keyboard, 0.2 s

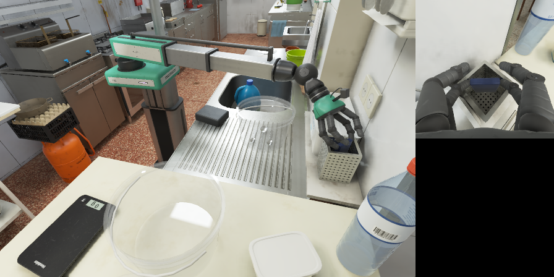R 405 444 535, 39 59 -71, -88 0 -48, 51, tips 18 -34 146, 18 33 146, -18 37 146, -18 -36 146. Camera 676, -4 61 79, 100 7 0

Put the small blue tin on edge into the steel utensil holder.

> r1 x1
